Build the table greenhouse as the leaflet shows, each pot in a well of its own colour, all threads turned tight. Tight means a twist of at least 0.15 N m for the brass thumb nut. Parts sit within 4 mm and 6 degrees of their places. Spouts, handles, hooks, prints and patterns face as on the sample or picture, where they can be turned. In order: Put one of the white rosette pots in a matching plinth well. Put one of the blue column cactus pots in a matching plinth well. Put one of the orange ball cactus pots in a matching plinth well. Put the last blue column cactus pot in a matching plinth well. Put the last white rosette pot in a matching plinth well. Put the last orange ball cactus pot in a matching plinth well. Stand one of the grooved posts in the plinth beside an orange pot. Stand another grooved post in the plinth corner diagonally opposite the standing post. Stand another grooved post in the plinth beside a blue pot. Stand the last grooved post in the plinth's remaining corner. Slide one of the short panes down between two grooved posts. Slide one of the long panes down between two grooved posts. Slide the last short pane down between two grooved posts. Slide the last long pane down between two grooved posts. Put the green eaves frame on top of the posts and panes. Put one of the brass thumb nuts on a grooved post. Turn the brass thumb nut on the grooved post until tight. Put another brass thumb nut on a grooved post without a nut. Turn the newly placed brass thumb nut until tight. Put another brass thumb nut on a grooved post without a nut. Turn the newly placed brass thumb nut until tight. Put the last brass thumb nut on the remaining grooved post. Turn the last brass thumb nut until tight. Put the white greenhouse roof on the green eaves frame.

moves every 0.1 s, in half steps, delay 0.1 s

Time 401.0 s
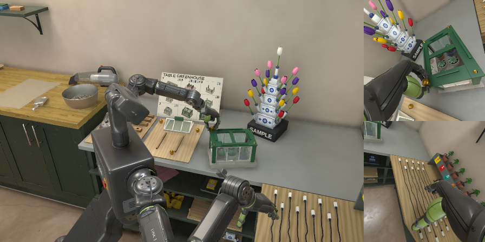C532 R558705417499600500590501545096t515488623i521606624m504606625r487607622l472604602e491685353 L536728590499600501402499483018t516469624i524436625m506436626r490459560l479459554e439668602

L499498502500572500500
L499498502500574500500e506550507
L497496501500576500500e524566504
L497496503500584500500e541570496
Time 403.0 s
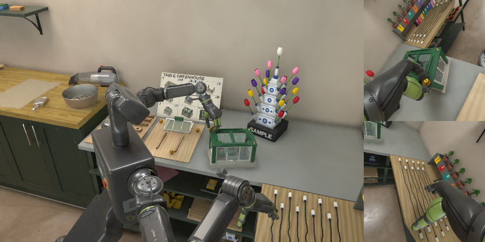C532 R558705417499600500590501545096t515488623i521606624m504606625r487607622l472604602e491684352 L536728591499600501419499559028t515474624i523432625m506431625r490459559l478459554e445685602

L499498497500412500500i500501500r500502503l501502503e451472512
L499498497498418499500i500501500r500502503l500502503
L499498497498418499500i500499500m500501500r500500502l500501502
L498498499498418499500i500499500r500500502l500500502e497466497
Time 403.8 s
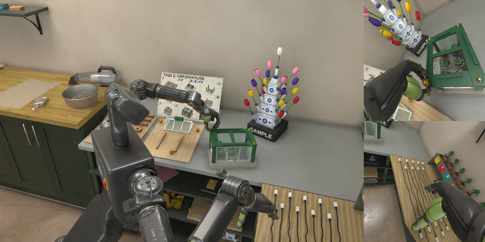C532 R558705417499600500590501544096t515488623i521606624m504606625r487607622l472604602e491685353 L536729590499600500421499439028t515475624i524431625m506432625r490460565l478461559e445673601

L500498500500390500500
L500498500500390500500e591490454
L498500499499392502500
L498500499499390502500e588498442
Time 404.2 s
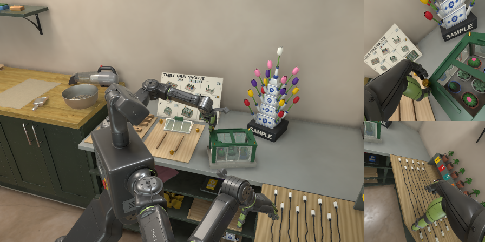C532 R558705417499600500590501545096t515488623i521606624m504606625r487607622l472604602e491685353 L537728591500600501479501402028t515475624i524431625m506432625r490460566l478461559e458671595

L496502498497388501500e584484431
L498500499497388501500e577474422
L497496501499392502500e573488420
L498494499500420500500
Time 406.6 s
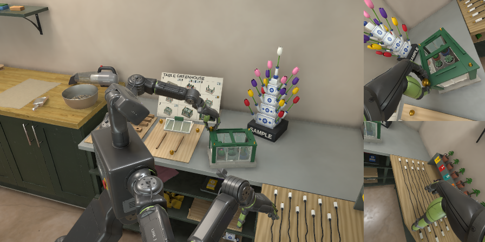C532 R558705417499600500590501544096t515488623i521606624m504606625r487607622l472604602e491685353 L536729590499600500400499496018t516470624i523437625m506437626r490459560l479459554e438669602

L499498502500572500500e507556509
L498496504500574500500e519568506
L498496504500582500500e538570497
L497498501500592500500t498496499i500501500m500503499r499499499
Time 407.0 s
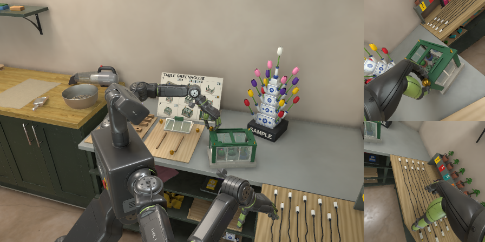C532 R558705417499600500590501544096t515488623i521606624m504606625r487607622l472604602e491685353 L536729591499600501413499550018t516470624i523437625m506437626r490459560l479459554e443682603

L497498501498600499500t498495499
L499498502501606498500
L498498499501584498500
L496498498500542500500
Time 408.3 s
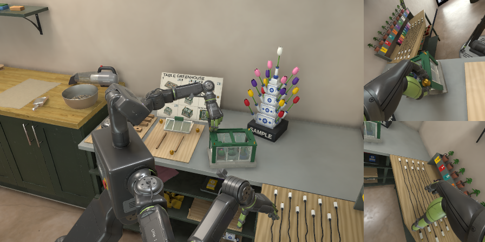C532 R558705417499600500590501544096t515488623i521606624m504606625r487607622l472604602e491685353 L537729591499600500465500594020t515471624i524437625m507436626r490459559l478459554e461686595

L496498500501402498500
L496496498499404497500m500497500r500500502l500500501e421478527
L497496497499410497500i500499500r500501504l501501503
L499498497499416497500r500501505l501502503
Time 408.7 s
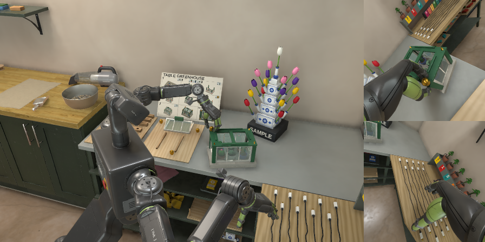C532 R558705417499600500590501544096t515488623i521606624m504606625r487607622l472604602e491685353 L536729591499600501410499544028t514475624i524432625m507431626r490458560l478460554e441682604

L498500499498418499500m500500499r500502503l501502503e477472503
L498496499498418499500r500500502l500500502
L498496499498418499500r500500502l500500502e509464493
L500498500500416500500
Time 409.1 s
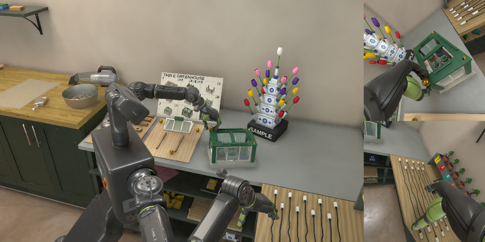C532 R558705417499600500590501545096t515488623i521606624m504606625r487607622l472604602e491685353 L536729590499600500401499485029t514475624i524432625m507431625r490460564l479461558e438675603

L500498500500406500500l500500501
L500500500500396500500e565480475
L500498500500392500500
L500498500500392500500e585482458
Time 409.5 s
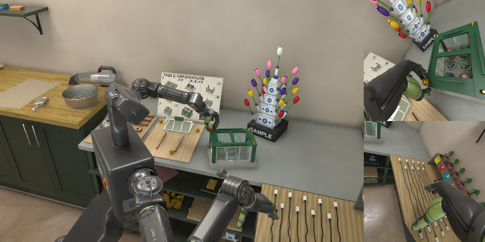C532 R558705417499600500590501544096t515488623i521606624m504606625r487607622l472604602e491685353 L536729590499600500428499431029t514475624i524432625m507431625r490460566l478461559e446672600

L500500500500390500500
L497498501499388502500
L498500499497388501500e584502440
L498502499497392501500e580484430
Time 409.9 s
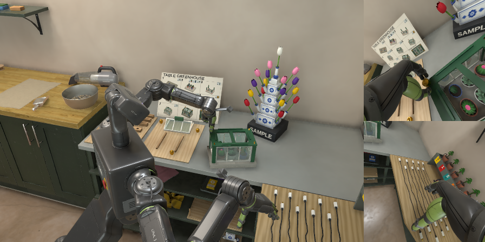C532 R558705417499600500590501544096t515488623i521606624m504606625r487607622l472604602e491685353 L537728591500600501500501400029t514475624i524432625m507431625r490460566l478461559e465670591

L498500499499390502500e578482420
L498496499500400500500
L498496499500442500500
L495500502
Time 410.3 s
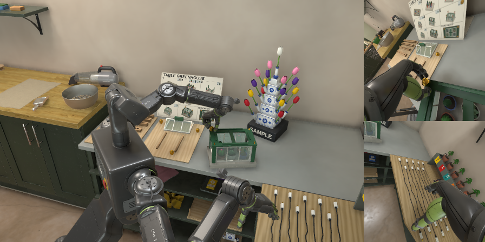C532 R558705417499600500590501545096t515488623i521606624m504606625r487607622l472604602e491685353 L537728591500600500575501434029t514475624i524432625m507431625r490460566l478461559e482670575

hold
hold
L498498499500506500500t501495500i500505500m500504500
L501498498500518500500
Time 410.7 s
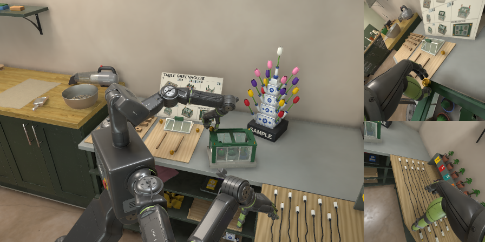C532 R558705417499600500590501545096t515488623i521606624m504606625r487607622l472604602e491685353 L537728591499600500577501436029t514475624i524432625m507431625r490460566l478461559e481670575

L500498500501554498500t500495500i500505500m500504500e470470524
L497498501501590498500t500499500i500501500m500499500
L493498501500604500500t500497499i500502499m499500500r500500499l501499499
L496498500500608500500r500500497l501499498e425474555
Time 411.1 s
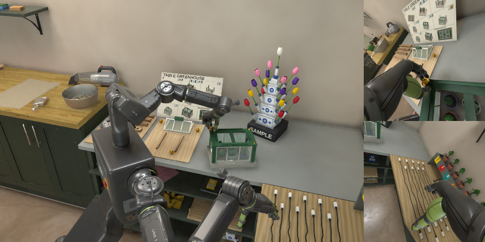C532 R558705417499600500590501545096t515488623i521606624m504606625r487607622l472604602e491685353 L537729591499600501539501408021t515471624i524436626m506434625r490460566l478461559e471664583

L497498501500610500500t500496499i500503499m500502500l501500497
L496498500500608500500r500500497l500500497
L496498500500608500500r500499498e411502551
L497498501500608500500r500499498
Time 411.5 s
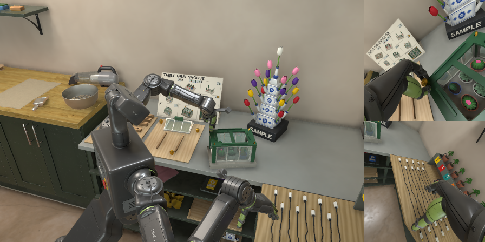C532 R558705417499600500590501544096t515488623i521606624m504606625r487607622l472604602e491685353 L537729590499600500469500405018t516469624i524437625m506435625r490460563l479461556e459662592

L497498501500602500500l500499499
L497498503498598499500e435526531
L498496504499588497500
L498496504499580497500
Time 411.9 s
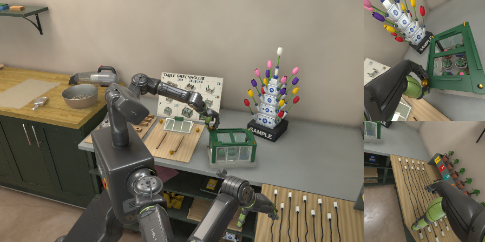C532 R558705417499600500590501545096t515488623i521606624m504606625r487607622l472604602e491685353 L536729590498600500411499454018t516469624i524437625m506435625r490459561l478460555e442666600

L498498504498574499500
L500498504498572499500
L500496504500574500500e510550507
L498496504500576500500e523562503
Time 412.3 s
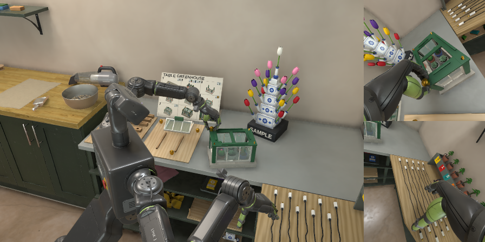C532 R558705417499600500590501545096t515488623i521606624m504606625r487607622l472604602e491685352 L536729590499600501401499516019t516469624i524437625m506435625r490459561l478460555e439675603

L498498504497582501500e544568495
L498498504497592501500
L499500502497600501500
L500500500500608500500
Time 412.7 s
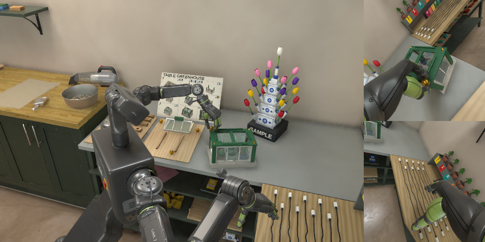C532 R558705417499600500590501544096t515488623i521606624m504606625r487607622l472604602e491685353 L536729591499600501424499565019t516469624i524437625m506435625r490459561l478460555e447685602

L499500497498582499500
L497498497497538501500t499498499m500501499
L496498500499510502500
hold
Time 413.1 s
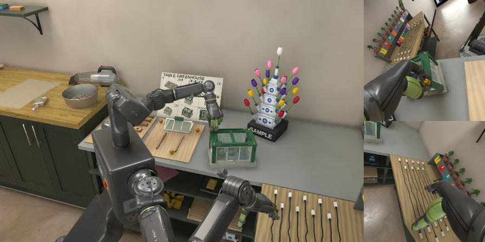C532 R558705417499600500590501545096t515488623i521606624m504606625r487607622l472604602e491685353 L537729591500600500470500595018t516469624i524436625m506436625r490459561l478460555e463686594

hold
L497498501500498500500t499498500
L497498501500494500500t500499500i500501500m500501500
L497498501500482500500t500501500i500499500m500499500
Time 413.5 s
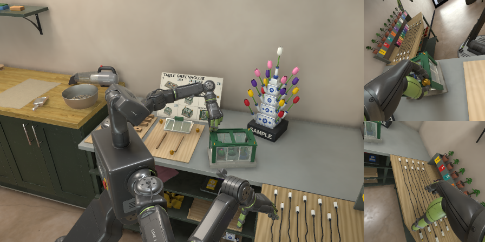C532 R558705417499600500590501544096t515488623i521606624m504606625r487607622l472604602e491685353 L537729591500600500470500595019t516469624i524437625m506435625r490459561l478460555e463686594

L497498501500446500500t500502500i500497500m500497500
L495498502500412500500t500503500e404498546
L496498500500402500500m500499500
L496496498500404500500t500501500e424478526
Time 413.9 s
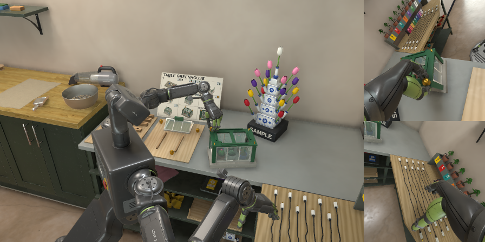C532 R558705417499600500590501545096t515488623i521606624m504606625r487607622l472604602e491685353 L536729591499600501431499572024t515472624i524433625m506433625r490459561l478460555e447686602

L499498497499410497500
L499498497499416497500i500499500e459466509
L498500499498418499500
L498496499498418499500t500501500m500499500r500500502l500500502
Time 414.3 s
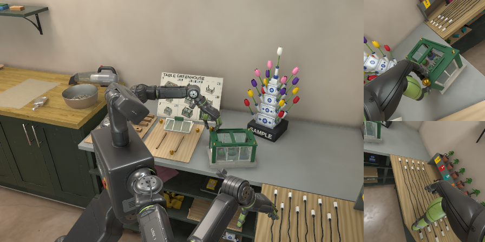C532 R558705417499600500590501544096t515488623i521606624m504606625r487607622l472604602e491685353 L536729590499600501401499515025t515472624i524433625m506433625r490459561l478460555e438679604

L498496499500418500500t500502500r500501503l501501503e511472494
L500498500500414500500i499499500l501502503
L500498500500406500500r500500502l500501503
L500500500500398500500r500500502l500500502e562478476
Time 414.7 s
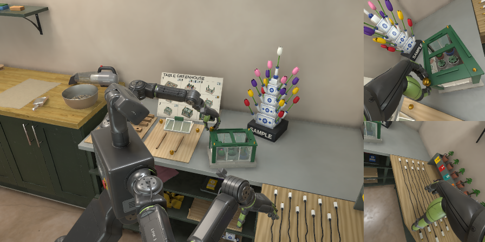C532 R558705417499600500590501545096t515488623i521606624m504606625r487607622l472604602e491685353 L536729590499600500407499462027t515474624i524432625m506432625r490460564l479461558e440675603

L500498500501394498500r500500502
L500498500500390500500e588482457
L498500499497388501500
L498498499499388502500
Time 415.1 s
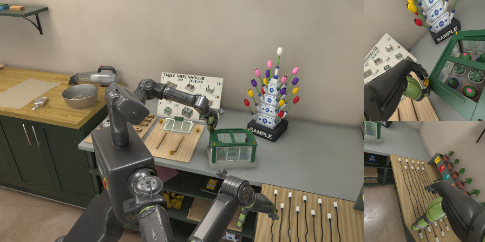C532 R558705417499600500590501544096t515488623i521606624m504606625r487607622l472604602e491685353 L537729590500600500469500405028t515474624i523431625m506432625r490460566l479461560e460671594

L498500499499390502500e585496438
L498502499499390502500e579476427
L497498501499390502500e575478421
L498496499500400500500e564494427
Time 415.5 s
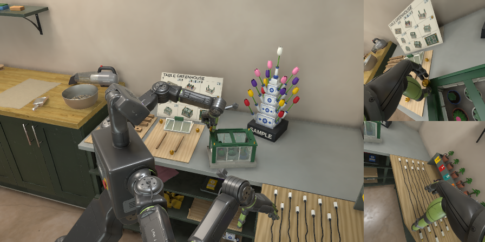C532 R558705417499600500590501545096t515488623i521606624m504606625r487607622l472604602e491685353 L537729591499600500540500408028t515474624i523431625m506432625r490460566l479461560e473669584

L498496499500442500500
L497496501500480500500
hold
hold
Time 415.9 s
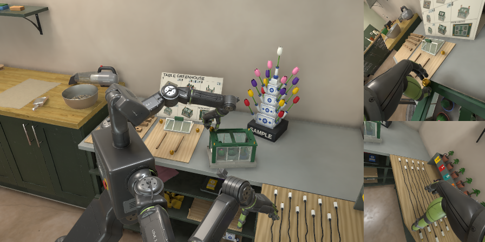C532 R558705417499600500590501544096t515488623i521606624m504606625r487607622l472604602e491685353 L537728591499600501577501437028t515474624i523431625m506432625r490460566l479461560e482669574

L500500500498508499500t500497501i500505500m500504501
L501502498498518499500
L500500500501550498500t500496500i500505500m500504500
L497498501501582498500i500501499e452464541
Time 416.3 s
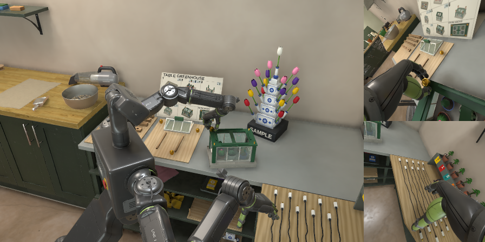C532 R558705417499600500590501545096t515488623i521606624m504606625r487607622l472604602e491685353 L537729590499600500571501429022t515472625i523436625m506435626r490460566l479461560e479667576

L496496500500598500500t500496499i500502500m500502499r500500498l500500498
L496498500500598500500t500496499m500502499r500500497
L496498500501598498500i500502500l501500497e431480549
L497498501501598498500t499496499m500502499r500500497
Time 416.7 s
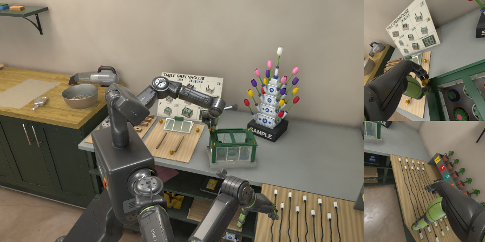C532 R558705417499600500590501544096t515488623i521606624m504606625r487607622l472604602e491685353 L537729590499600500506500400019t516470624i524437626m506436625r490460564l478461558e465661587

L496498500500598500500i500502499r500499498l500499498
L496498500500598500500e422508545
L496498500500598500500m500502500r500499499
L497496501500592500500
